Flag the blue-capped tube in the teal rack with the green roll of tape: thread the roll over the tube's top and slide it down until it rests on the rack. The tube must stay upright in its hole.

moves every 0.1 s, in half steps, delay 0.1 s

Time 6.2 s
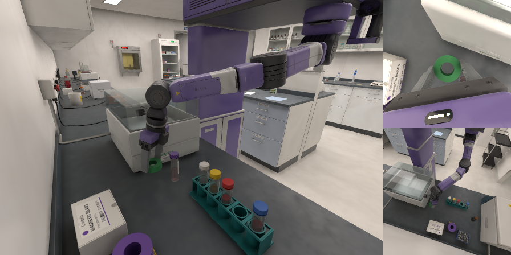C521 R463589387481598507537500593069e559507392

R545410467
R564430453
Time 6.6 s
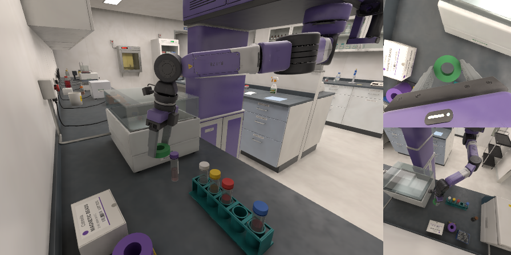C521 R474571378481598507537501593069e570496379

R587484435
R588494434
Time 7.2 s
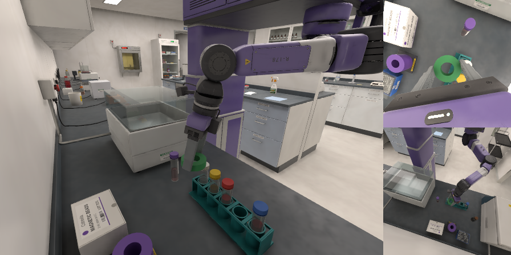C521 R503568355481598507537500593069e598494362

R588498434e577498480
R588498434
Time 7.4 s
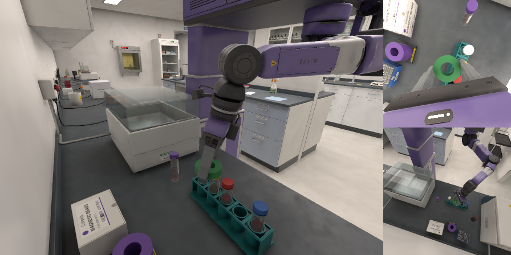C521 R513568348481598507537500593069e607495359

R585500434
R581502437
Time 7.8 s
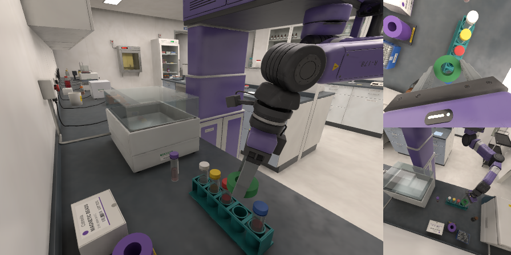C521 R531569333481598508537500593069e623495356

R541512470
R526512482
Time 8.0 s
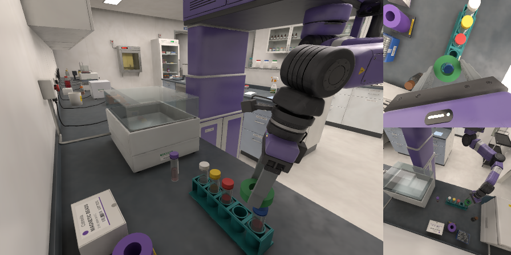C521 R537571328481598508537500593069e628496356

R511506492
hold
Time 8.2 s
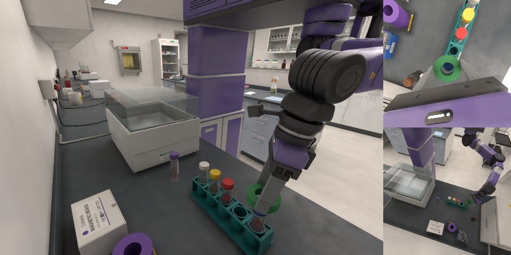C521 R539572327481598508537500593069e629497356

R501498503
hold
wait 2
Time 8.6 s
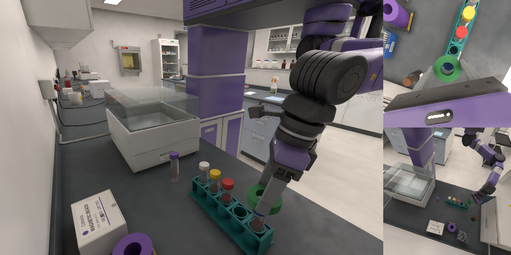C521 R539573327482598507537500593069e630497356

hold
R498498504
hold
R499496502
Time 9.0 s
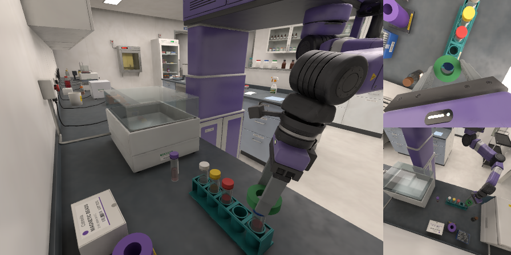C521 R539573327482598507537500593069e630497356

hold
hold
R502500505
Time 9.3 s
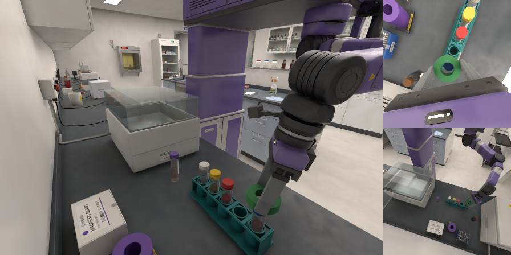C521 R539573327482598507537500593069e629497356

R502504510
R502508508
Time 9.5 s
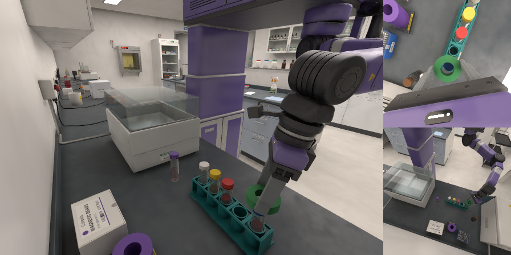C521 R539573327482598507537500593069e629497356

R502512505
R501516503
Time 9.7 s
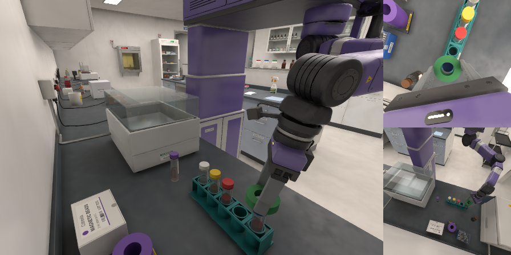C521 R539574328482598507537500593069e630498356

R499520502
R499530502
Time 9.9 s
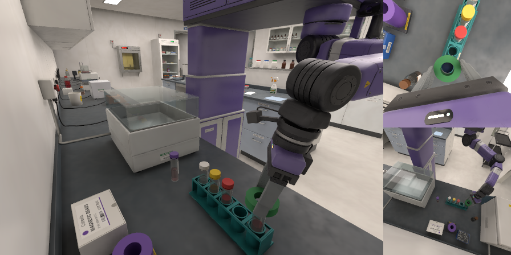C521 R539576328482598508537500593069e630499356

R502540501
R502546501
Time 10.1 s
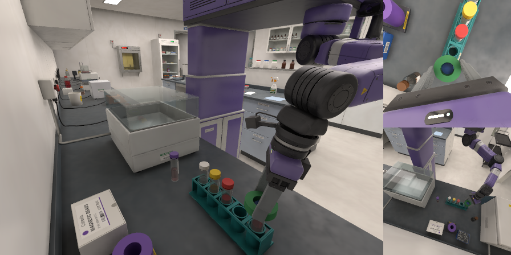C521 R539580328482598508537500593069e629501356

R501546503
R501538503
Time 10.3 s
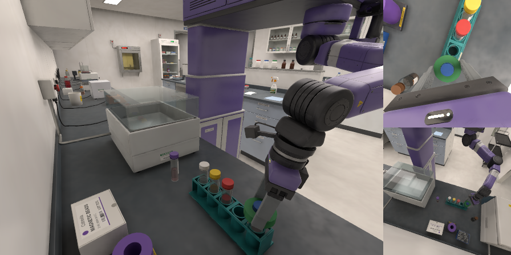C521 R539587328482598508537500593069e628506357

R502528501
R499516502
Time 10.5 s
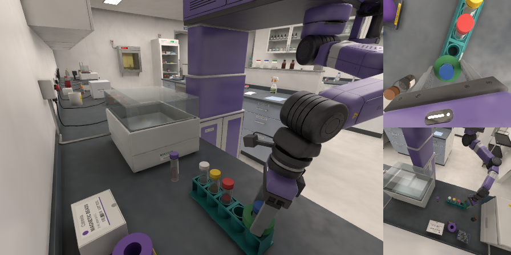C521 R539590328482598508537500593069e628507357

R499506502
hold
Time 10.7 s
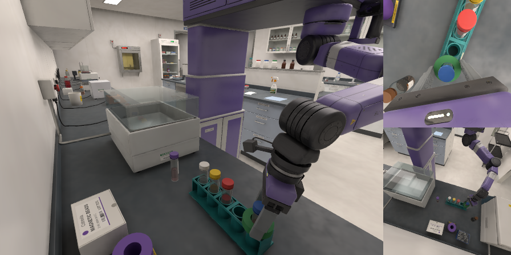C521 R539593328482598507537500593069e628508357

hold
R501496503500500500519
hold
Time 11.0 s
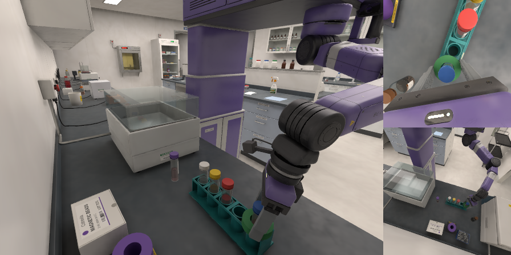C521 R539593328482598507537500593069e628508357

hold
hold
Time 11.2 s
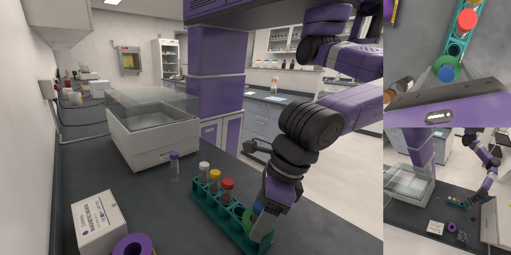C521 R539593328482598508537500593088e628508357

R501494503
R501478503
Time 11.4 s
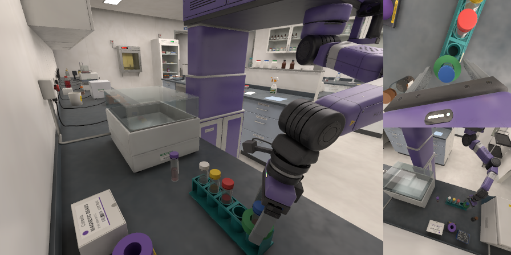C521 R539593328482598508537500593088e628508357

R502454501
R500426500
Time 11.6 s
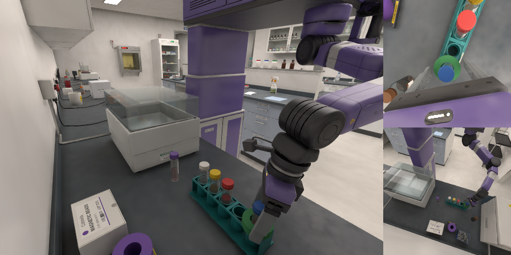C521 R539591328482598507537500593088e628507357

R499404502500500500522
R501398503
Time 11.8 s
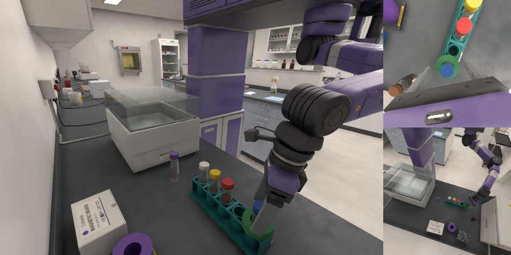C521 R539584328481598507537500593088e629503356

R504404502
R501424503
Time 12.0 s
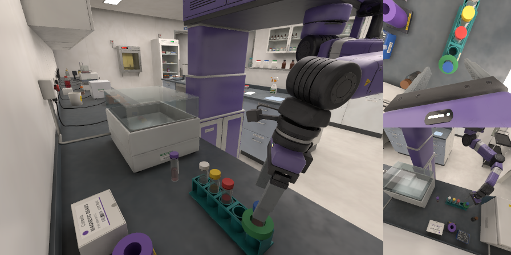C521 R539570328481598507537500593110e631494355

R499448502
R499472502
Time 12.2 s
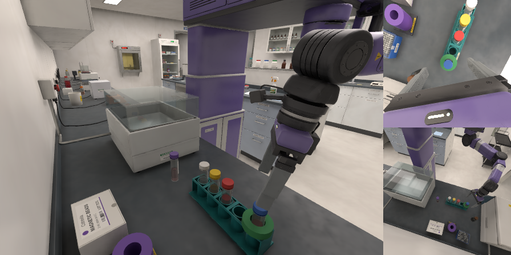C521 R539564328481598507537500593110e631492355

hold
hold
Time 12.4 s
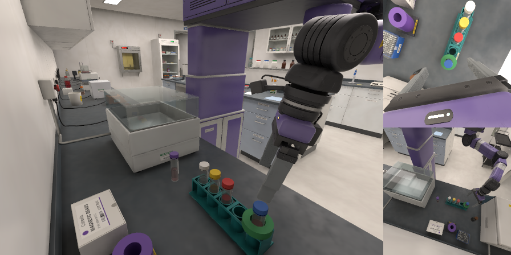C521 R539560328481598507537500593110e630490355

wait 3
R502498501
hold
hold
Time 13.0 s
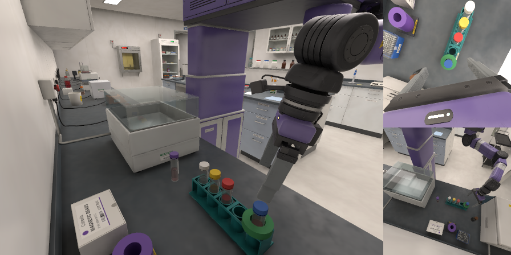C521 R539561328481598508537500593110e630490355

hold
hold
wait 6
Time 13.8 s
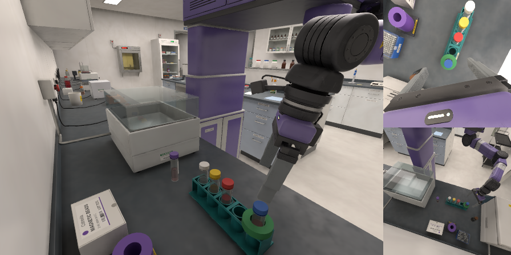C521 R539561328481598508537500593110e630490355

hold
hold
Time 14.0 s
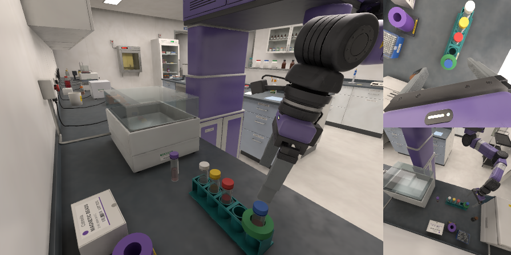C521 R539561328481598508537500593110e630490355

hold
hold
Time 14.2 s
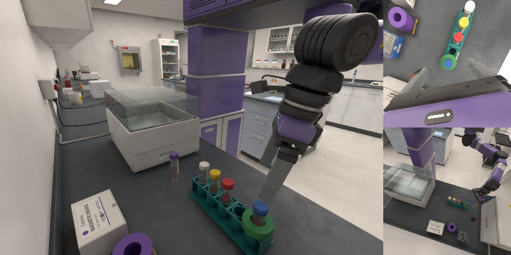C521 R539561328481598508537500593110e630490355

hold
hold
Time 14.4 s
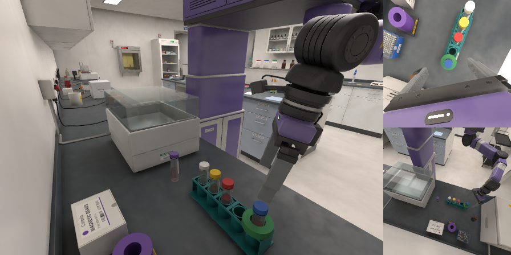C521 R539561328481598508537500593110e630490355

done
